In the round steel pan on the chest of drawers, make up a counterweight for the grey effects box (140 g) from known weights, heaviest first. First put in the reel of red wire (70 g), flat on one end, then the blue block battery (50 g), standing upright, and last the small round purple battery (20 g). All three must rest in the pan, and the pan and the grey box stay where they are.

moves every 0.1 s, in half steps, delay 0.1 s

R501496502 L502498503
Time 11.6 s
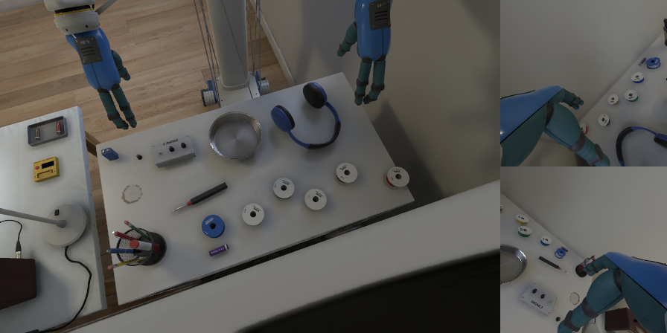C570 R434613336500600500521500402096t515488623i521606624m504606625e362588405 L547606343500600500479500598096t515512623i521394624m504394625e595594421

B505497503
B516491511
R500500500 B529483521
B538478527
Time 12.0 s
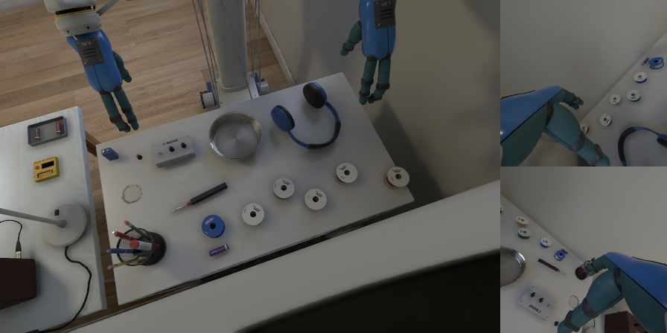C570 R437612332499600499523499403096t515488623i521606624m504606625e362588400 L550605342500600499477501597096t515512623i521394624m504394625e595594420

B539478528
L490500490 B533481523
B519489514
hold
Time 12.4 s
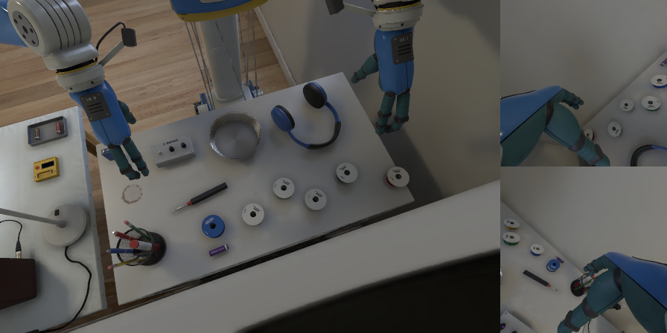C570 R442615308500600501531501405096t515488623i521606624m504606625e364588375 L554607326500600501470499595096t515512623i521394624m504394625e594594412

hold
hold
hold
hold
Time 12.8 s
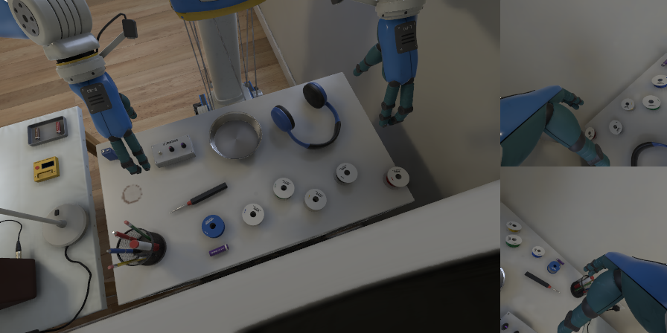C570 R443612312500600499531500405096t515488623i521606624m504606625e365588372 L555605331500600499469501595096t515512623i521394624m504394625e595594412

hold
hold
hold
hold
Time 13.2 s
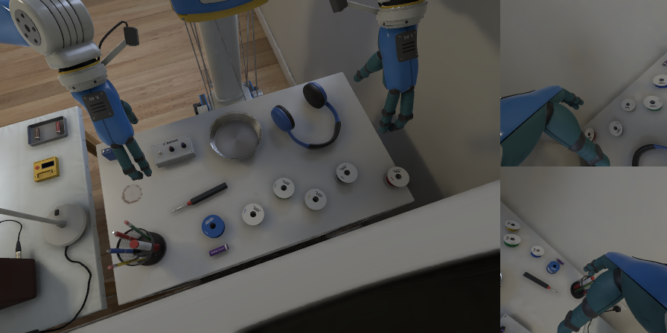C570 R443614310500600500531501405096t515488623i521606624m504606625e365588372 L555606328500600501469500595096t515512623i521394624m504394625e594594411

hold
hold
Rm500499500
Ri498500500m500485500
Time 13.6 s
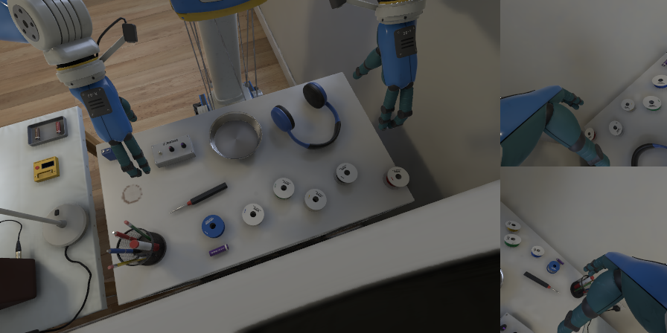C570 R443613310500600500531500405096t515488623i521606624m504606625e364588372 L555606329500600500469500595096t515512623i521394624m504394625e594594411

Ri496500500m500453485
Ri495500500m501445465
Rm502458453
Ri498500500m502482464
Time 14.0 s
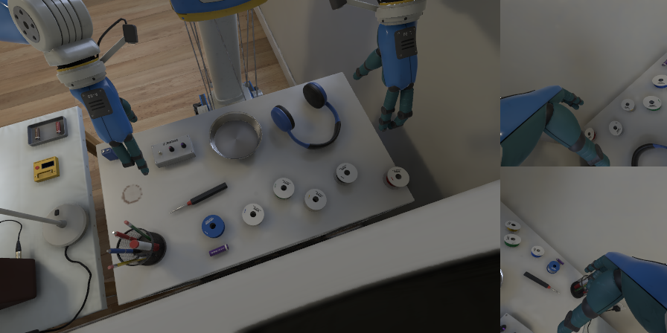C570 R443613310500600500531500405077t515488623i517605624m505553601e364588372 L555606329500600500469500595096t515512623i521394624m504394625e594594411

hold
hold
hold
L516516496t500489501i500511501m500512500
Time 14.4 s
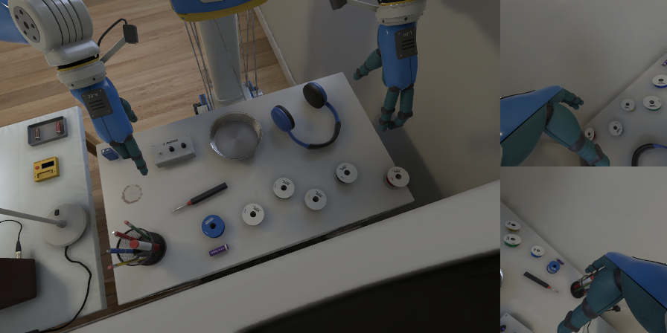C570 R443613310500600500531500405072t515488623i516605624m506543575e364588372 L555606328500600500469500595096t515512623i521394624m504394625e594594411

L534538487
L556564477500498500500t500486501i500513500m500512500
L568578470498496501500t500498500i500501500m500501500
L575588467t500493501i500504501m500502500
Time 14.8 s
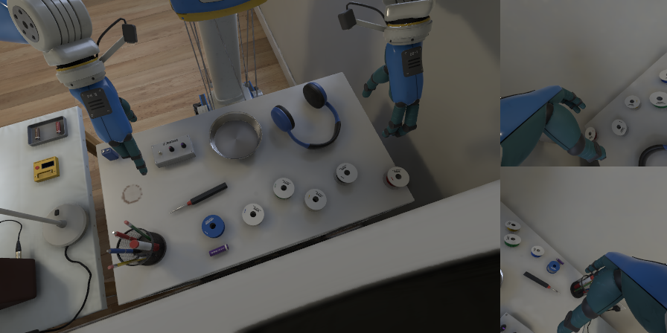C570 R443613310500600500531500405072t515488623i516605624m506543575e364588372 L562615325500600500468500595077t515499625i521408625m504407625e596598414

L575590467500496500500t500499500i500502500
L574590468t500494500i500506500m500503500
L572590468t500491500i500507500m500504500
L572592468t500499500i500501500
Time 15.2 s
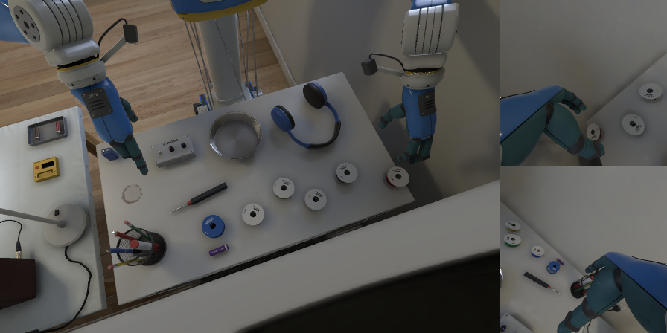C570 R443613310500600500531500405072t515488623i516605624m506543575e364588372 L577634318499600501467499594070t515495625i521412626m504408625e597605417

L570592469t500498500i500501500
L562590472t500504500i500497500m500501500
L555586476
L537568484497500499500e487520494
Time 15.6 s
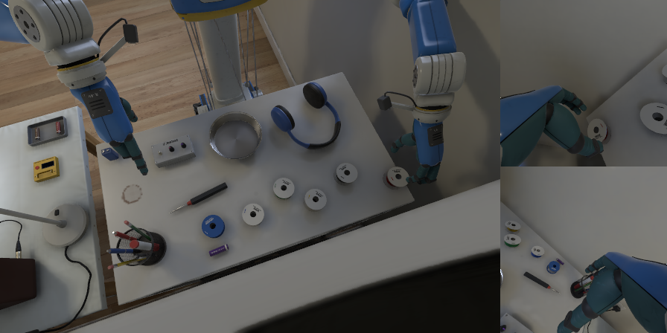C570 R443613310500600500531500405072t515488623i516605624m506543575e364588372 L590652312499600501467499594067t515493625i521412626m504411625e595612418

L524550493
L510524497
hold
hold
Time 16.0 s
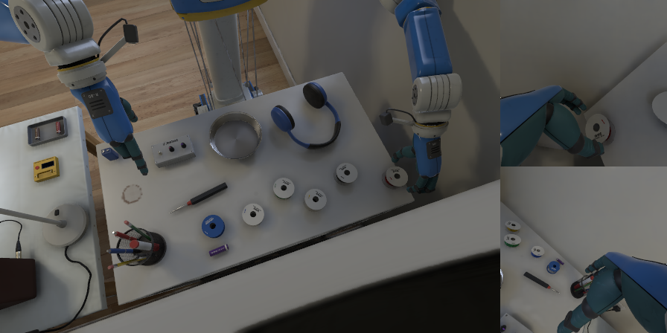C570 R443613310500600500531500405072t515488623i516605624m506543575e364588372 L595661310500600500467500594069t515495625i521411626m504411625e593616417

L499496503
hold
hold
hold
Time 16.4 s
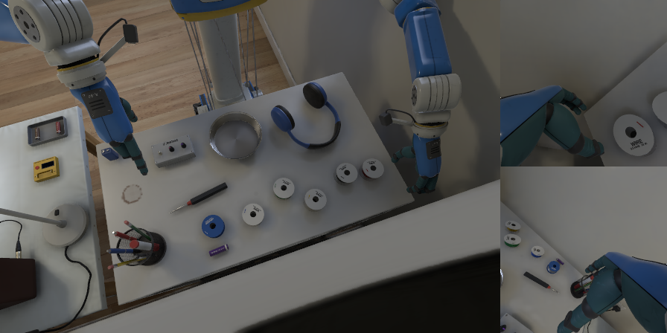C570 R443613310500600500531500405072t515488623i516605624m506543575e364588372 L595661310500600500466500594069t515495625i521411626m504411625e593616417

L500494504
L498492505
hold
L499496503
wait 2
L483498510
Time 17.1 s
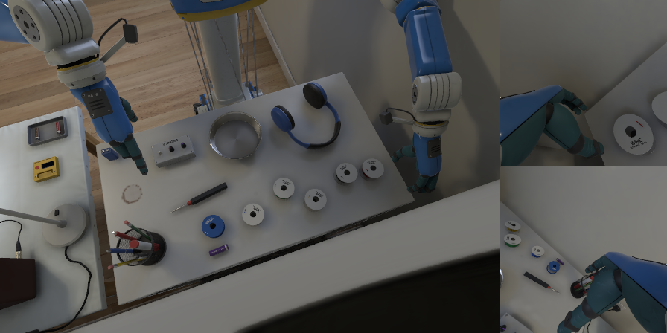C570 R443613310500600500531500405072t515488623i516605624m506543575e364588372 L595661310500600500466500594069t515495625i521411626m504411625e593616417

L461498517
L441500526
L432502530
L437512527
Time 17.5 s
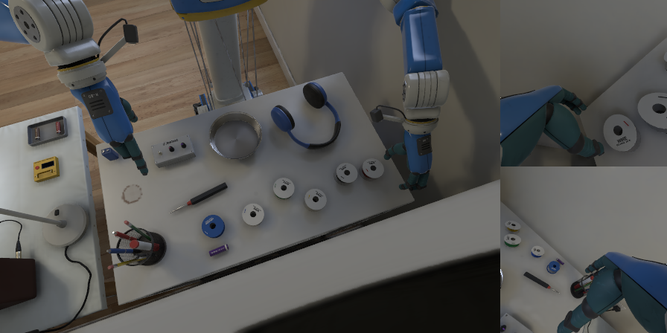C570 R443613310500600500531500405072t515488623i516605624m506543575e364588372 L588661312500600500466500594069t515495625i521411626m504411625e594617419

L455520518
L476530511
L491536505t500497500i500504500m500506500
L499534503t500491500i500510500m500512500
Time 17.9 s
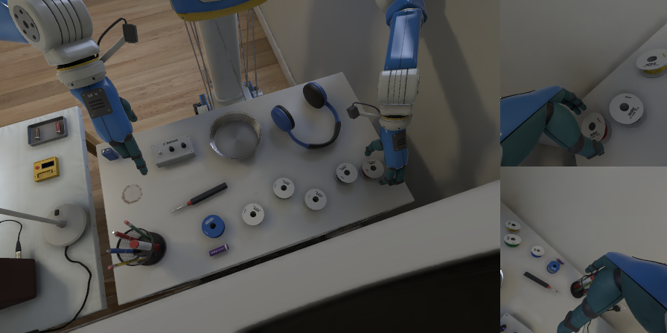C570 R443613310500600500531500405072t515488623i516605624m506543575e364588372 L579665316500600500466500594069t515495625i521411626m504411625e593620420

L501522502m500512500
L501510502t500491500i500510500m500512500
Lt500491500i500512500m500511500
Lt500491500i500506500m500505500
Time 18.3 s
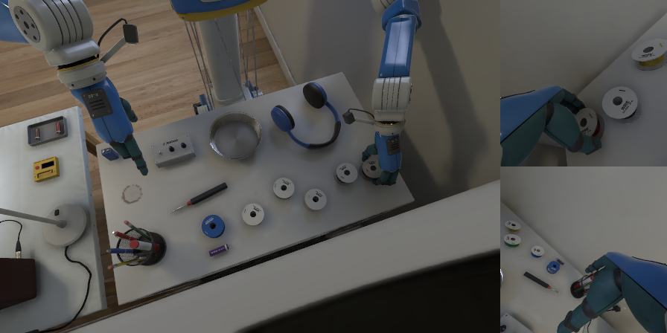C570 R443613310500600500531500405072t515488623i516605624m506543575e364588372 L579670316500600500466500594048t515486625i521422626m504424625e592623421

Lt500495500i500504500
Lt500498499i500504499m500500499
Lt500494498i500508498m500502499
Lt501490498i500510498m500503499
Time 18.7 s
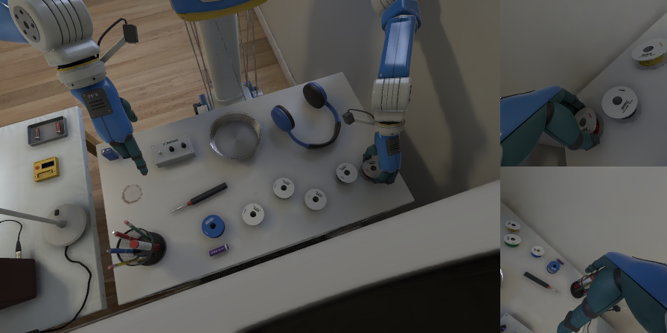C570 R443613310500600500531500405072t515488623i516605624m506543575e364588372 L579671316500600500466500594038t515481625i521427626m504430625e592623421

Lt501490498
Lt501488498i499510498m500505499
hold
Li499510498
hold
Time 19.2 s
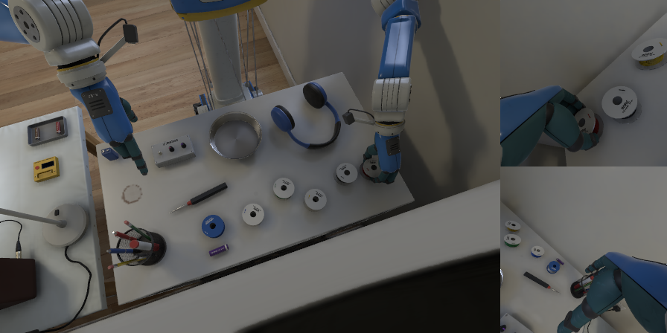C570 R443613310500600500531500405072t515488623i516605624m506543575e364588372 L579671316500600500466500594033t515480624i521430625m504433624e592623421

hold
R483512510t500511501i500489501 L499476503
R462528519 L496452505
R439546530t500514501i500487501 L482422508e511468491
R422556537t500512500i500487500 L461408515e511460487
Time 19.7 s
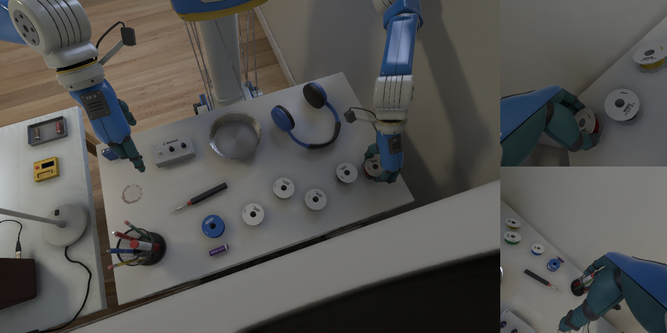C570 R440616311499600500531500405059t515496624i516596625m506543575e361587376 L579667316500600500466500594033t515480624i521430625m504433624e593622421

R414564542t500513500i500487500 L438410524e505468484
R414566542t500513500i500488500 L417424528
R419570539t500512500i500489500 L407442530
R420572538t500509500i500495500 L400456531
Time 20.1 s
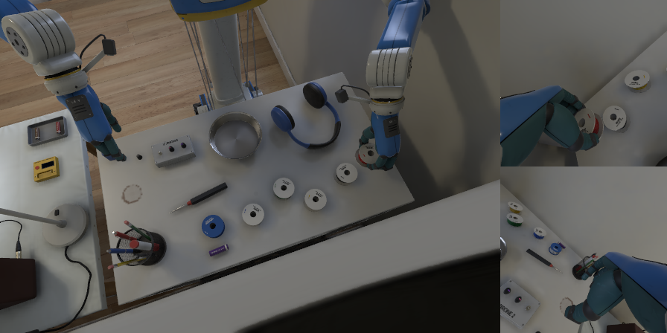C570 R424629318500600500531500405036t515511624i516581625m506543575e353571395 L567651319500600500466500594033t515480624i521430625m504433624e594616419

R422572537t500502500i500496500 L396470531501504502500
R422572537t500502500 L392478533500510500500
R430570535t500500499i500498500 L391486534500518500500
R439568530t500506499i500493499m500500498 L389488535500524500500
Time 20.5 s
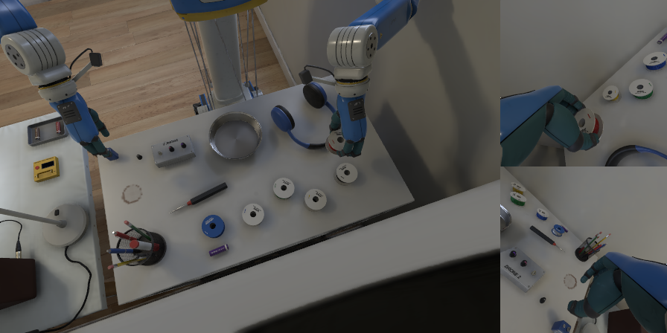C570 R408643325499600500531500405026t515518625i516574625m506543575e358551405 L547644325500600500469500595033t515480624i521430625m504433624e590616413

R456558523t500502500i500498500m500500499 L388494534500528500500e469504469
R474544515t500506499i500494499m500500498 L391498534500528500500e466506469
R491524508t500499500i500503500m500500501 L391504534501530502500t502487498e463508468
L393508535501530502500
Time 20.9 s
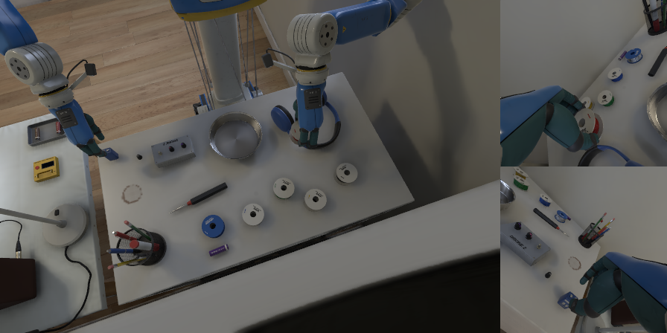C570 R399656329500600500531500405020t515522624i516570625m506543573e357553405 L525644331500600499486501599033t515480624i521430625m504433624e585617407

Ri499504501 L393512535501530502500
Rt500498501 L393516535500530500500
L393520535500530500500
L395526534500528500500
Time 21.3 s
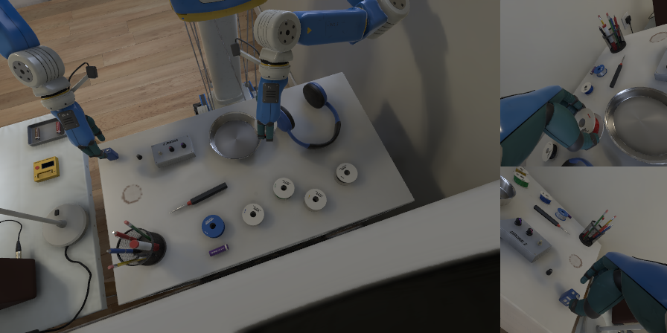C570 R398657329500600500531500405023t515521624i515573626m506543574e357554405 L503646337500600500506500600033t516480624i521430625m504433624e576620401

L403534532500524500500
L418540526500518500500
L443540521499510503500
L465536515499506503500
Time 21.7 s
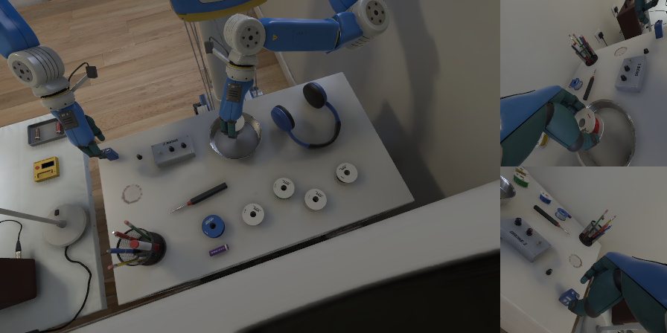C570 R398657329500600500531500405024t515520625i515574626m506543574e357554405 L483653342501600500523500597033t516480624i521430625m504433624e566625396

L486522508
L498506504500500500500
hold
L502496503
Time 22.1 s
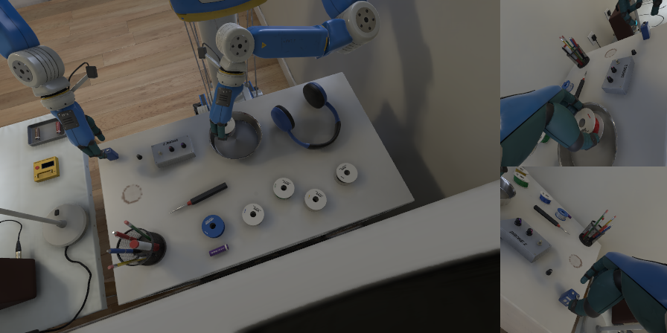C570 R398657329500600500531500405024t515520625i515574626m506543574e357554405 L479659344500600500525500597033t516480624i521430625m504433624e563628396

hold
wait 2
R501494506 L504496502
hold
hold
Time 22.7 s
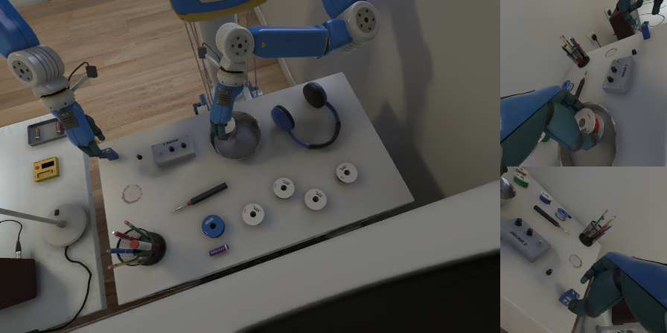C570 R398657329500600500531500405024t515520625i515574626m506543574e357554405 L479659344500600500525500597033t516480624i521430625m504433624e563628396

hold
hold
L501512502
L501526502e500506504
R502496503 L500532504
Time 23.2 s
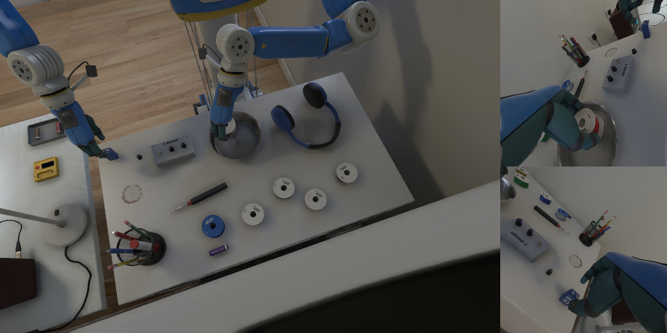C570 R398656330500600500531500405024t515520625i515574626m506543574e357553405 L479660344500600500525500597033t516480624i521430625m504433624e563628397

L502528503
L502524503
L501516502
L502508503
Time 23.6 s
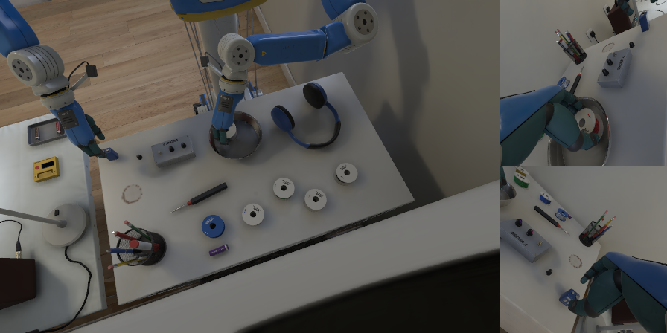C570 R398656330500600500531500405024t515520625i515574626m506543574e357553405 L479666344500600500525500597033t516480624i521430625m504433624e563630398

hold
hold
hold
R499512503 Lt500494499i500505499m500502499
R497528502t500507500i500493500 L501498502t499500500i500501500m500501500
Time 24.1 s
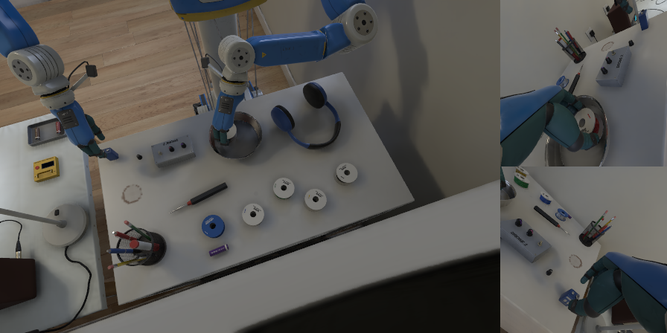C570 R398656330500600500531500405024t515520625i515574626m506543574e357553405 L479667344500600500525500597033t516480624i521430625m504433624e563631399

R497536502t500513500i501487500 Lt500502500i500498500m500498500
R498532501t500513500i501486500 Lt500504500i500496500m500495500
R499526503t500503499i500496499 L499496503t500510500i500488500m500489500
R500518504t501507498i501492498m500500499 Lt500515500i500484500m500483501
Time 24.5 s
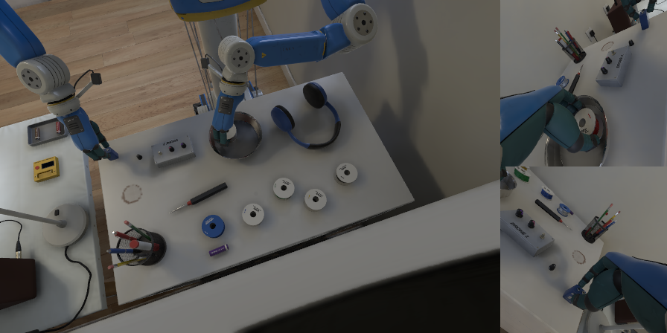C570 R398663329500600500531500405006t515531625i516562626m506543574e354559403 L479667344500600500525500597040t515484624i521427625m504430624e563631399

R502510503t501511496i502489496m500500497 L502496503t500509500i500489500
Rt501513496i502487496 Lt500502500
Rm500500497
Rm500500497
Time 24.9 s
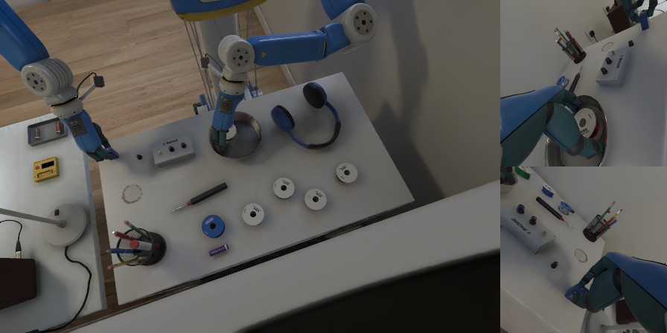C570 R398665329500600500531500405004t515533624i516560625m506543571e353562402 L479667344500600500525500597064t515493624i521414625m504414625e563631399

Rm500500497
Rm500500497
hold
Rm500500497
hold
Rm500500497
hold
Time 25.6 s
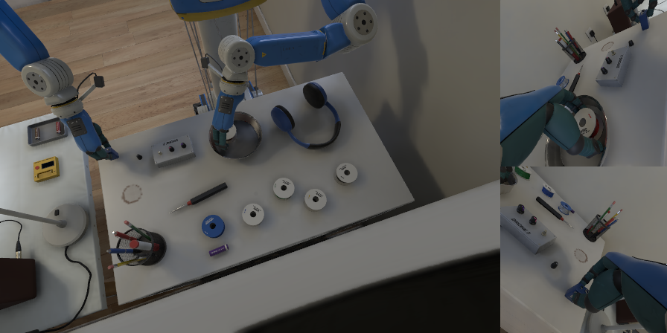C570 R398665329500600500531500405004t515533624i516560625m507544566e353562402 L479667344500600500525500597063t515493624i521414625m504414625e563631399

L500498500
Rm500501498
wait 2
R502478503 L499476503
R506454503 L501454502t500503500i500497500m500496500
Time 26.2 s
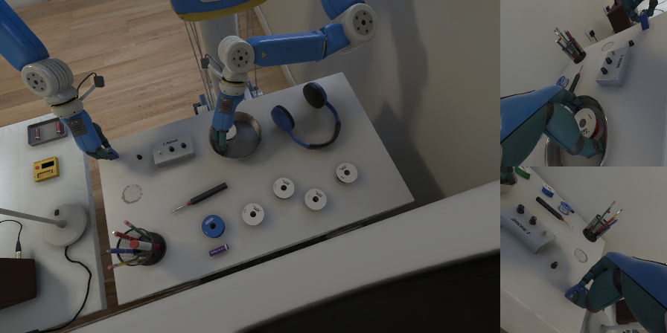C570 R398665329500600500531500405005t515533624i516560625m507545563e353562402 L479667344500600500525500597063t515493624i521414625m504414625e563631399

R531430506 L512440498
R559424510500502500500 L528438493m500497500
R588428512500504500500 L552432487
R604442513500506500500 L571428478
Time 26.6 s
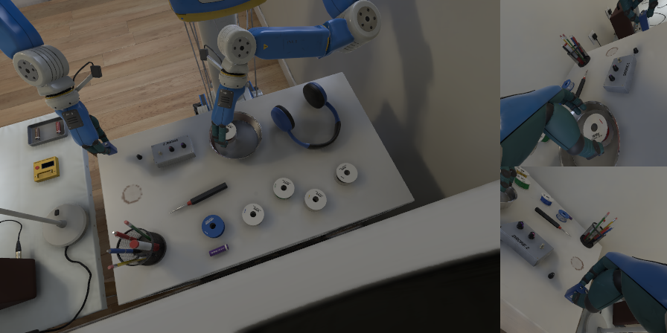C570 R403655330500600500531500405005t515533624i516560625m507545563e356554405 L481658343500600500525500597069t515495625i521411625m504411625e564627397

R613458512500506500500 L583428469e552452507
R614468511500506500500 L586430465
R614476511499508498500e483644425 L588432464
R614482511500508500500e508658401 L589436466
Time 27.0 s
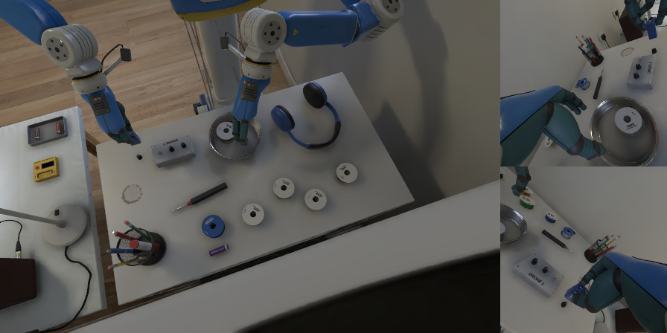C570 R424646332500600500527500404005t515533624i516560625m507545563e353566399 L496644337500600500525500597069t515495625i521411625m504411625e574618399

R617486512500508500500e542652387 L593438466
R620488513500506500500e569636383 L595440465
R621494514498506501500 L591450467
R621496514498508501500 L584458471
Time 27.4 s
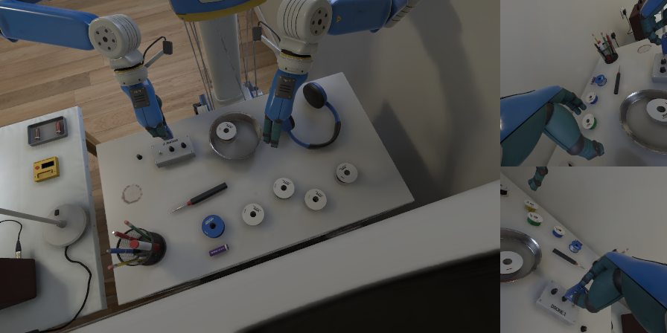C570 R446643334501600500521500402005t515533624i516560625m507545563e359594379 L513632330500600500525500597069t515495625i521411625m504411625e583611402

R619502515501508502500 L566478479
R616506515501508502500 L545494486
R616510515500506500500e629532431 L522500494
R614516514499506498500e622496440 L507500501
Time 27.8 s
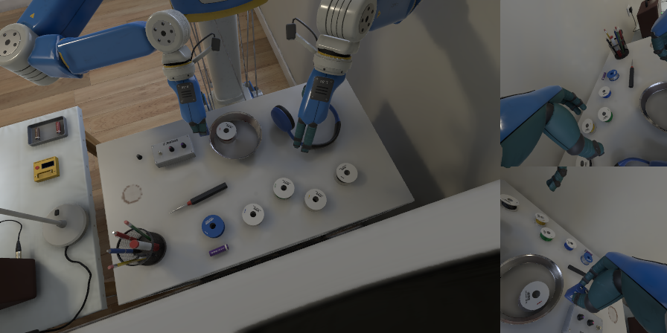C570 R470644336500600500516501401005t515533624i516560625m507545563e383610359 L527627325500600500525500597069t515495625i521411625m504411625e587608406

R605524514e607466449
R594530511500504500500e599470460
R567534508500502500500
R540532505 L499496503
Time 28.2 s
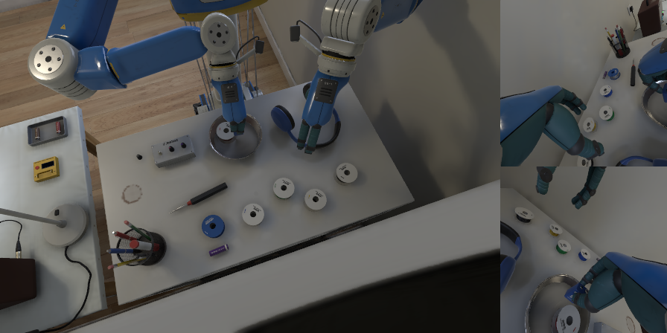C570 R491649339500600500513500401005t515533624i516560625m507545563e405607349 L528628325500600500525500597069t515495625i521411625m504411625e588608406

R514522504
R502508503
hold
hold
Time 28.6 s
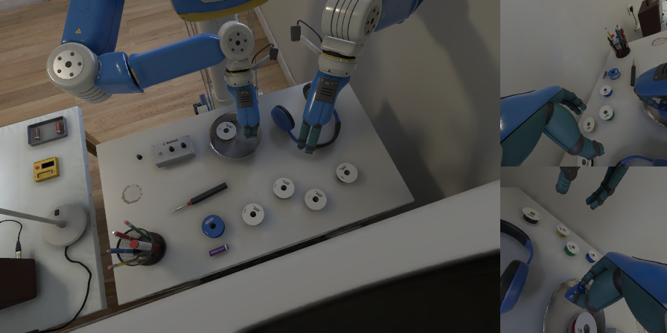C570 R496654339500600500512500401005t515533624i516560625m507545563e411609348 L528628325500600500525500597069t515495625i521411625m504411625e588608406

hold
hold
hold
R497496499
hold
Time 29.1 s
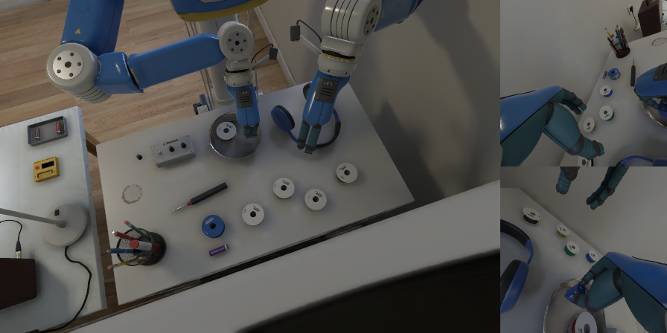C570 R496654339500600500513500401005t515533624i516560625m507545563e411609348 L528628325500600500525500597069t515495625i521411625m504411625e588608406

hold
hold
R499510503
R498524504
R498532504
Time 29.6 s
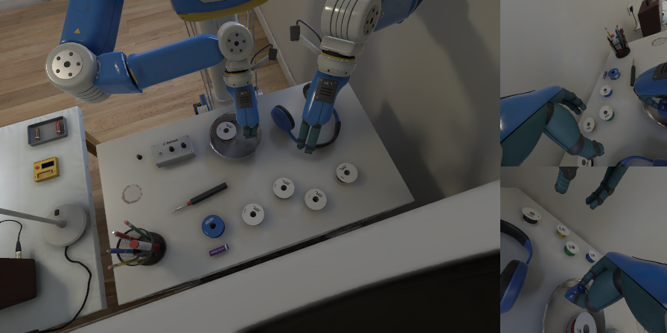C570 R496654339500600500513500401005t515533624i516560625m507545563e410609349 L528628325500600500525500597069t515495625i521411625m504411625e588608406

R498528504
R499522503
R499516503
hold
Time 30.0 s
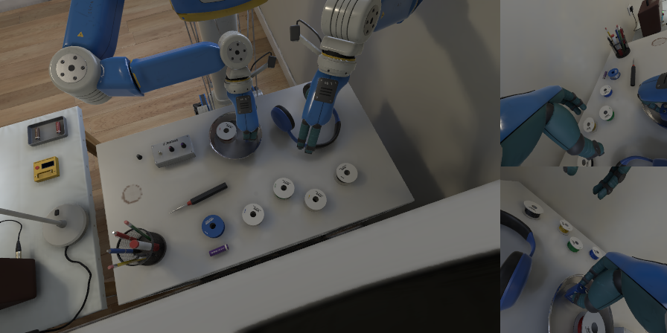C570 R496661339500600500513500401005t515533624i516560625m507545563e410612349 L528628325500600500525500597069t515495625i521411625m504411625e588608406

hold
hold
Rt501506498i501494498
Rt499500500i500499500
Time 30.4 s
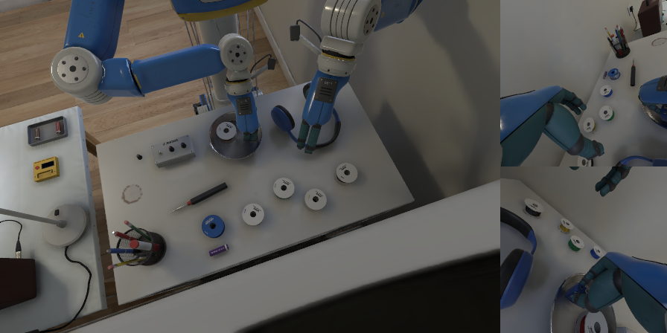C570 R496662339500600500513500401005t515533624i516560625m507545563e410612350 L528627325500600500525500597069t515495625i521411625m504411625e588608406

Rt500498500i500502500
Rt500496500i500504500
Rt500494500i499508500m500500502
Rt500494500m500497504
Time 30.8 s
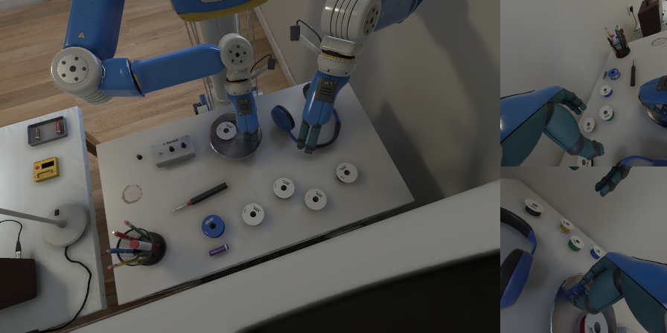C570 R496662339500600500513500401010t515529624i516563625m507545563e410612350 L528628325500600500525500597069t515495625i521411625m504411625e588608406

Rm500499509
R499498503m500500508
R499486503m500500503
R499464503m500500502
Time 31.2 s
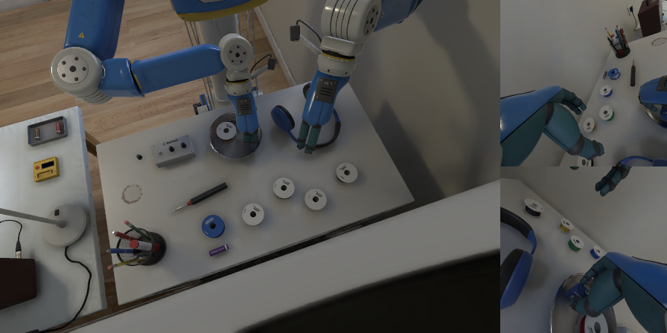C570 R496662339500600500513500401017t515524624i515569625m507543571e410612350 L528628325500600500525500597069t515495625i521411625m504411625e588608406

R498444492500502500500t500488501i500512500m499500502
R493438476499506498500t500481501i500519500
R485446449500516496500m500501502
R473462421499532494500
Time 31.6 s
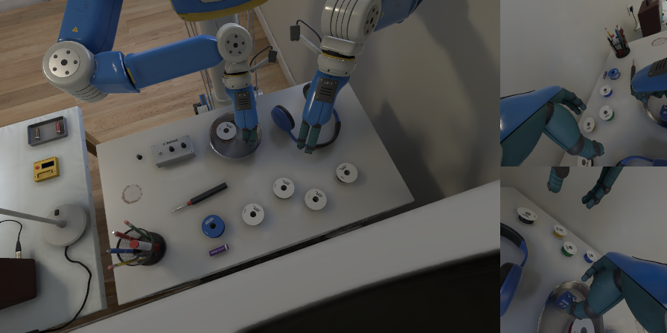C570 R495652336501600500510500400037t515511625i515583626m506543573e410608348 L528627325500600500525500597069t515495625i521411625m504411625e588608406

R468478403500544491500
R468488399499554489500e502484496
R469496400498556488500e509484495
R471500404496558489500
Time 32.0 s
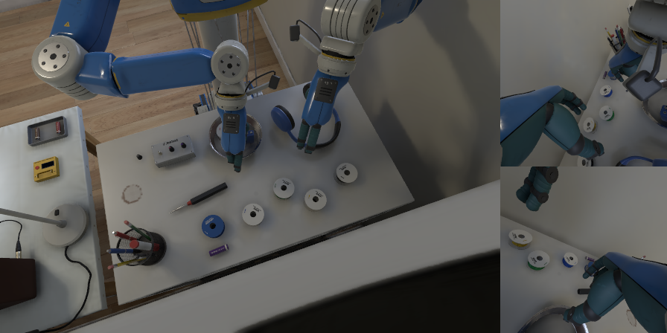C570 R490648317507600499479500402046t515505625i515588625m507544574e408604348 L528628325500600500525500597069t515495625i521411625m504411625e588608406

R472506406494558490500
R472510406492558491500e535492492
R472514406491558489500e539492492
R472516406490556490500
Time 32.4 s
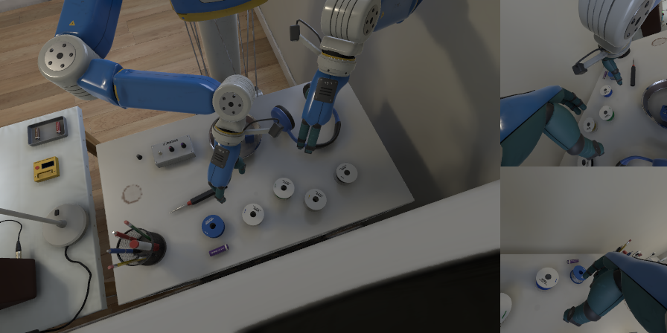C570 R485650297512599492443500418046t515505625i515588625m507544574e412603347 L528627325500600500525500597069t515495625i521411625m504411625e588608406

R471520408489556493500
R472526410490558494500
R473534412490554494500
R478542416490544494500
